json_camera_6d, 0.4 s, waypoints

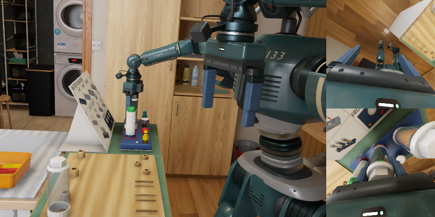R -141 -5 1458, -8 96 26, 35 -22 91, 57. L 113 2 577, -7 96 25, -43 -26 86, 110. Base. Camera 515, 7 -96 -25
{"right": {"position": [-0.141, -0.005, 1.458], "rotation": [-0.934, -0.159, 0.319, 0.348, -0.217, 0.912], "gripper": 0.057}, "left": {"position": [0.113, 0.002, 0.577], "rotation": [-0.900, 0.047, -0.433, -0.430, -0.258, 0.865], "gripper": 0.110}, "base": [0.000, 0.000, 0.000]}

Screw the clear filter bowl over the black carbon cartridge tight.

{"right": {"position": [-0.141, -0.005, 1.458], "rotation": [-0.284, -0.269, 0.920, 0.956, -0.010, 0.292], "gripper": 0.053}, "left": {"position": [0.113, 0.002, 0.577], "rotation": [-0.900, 0.047, -0.434, -0.430, -0.259, 0.865], "gripper": 0.110}, "base": [0.000, 0.000, 0.000]}
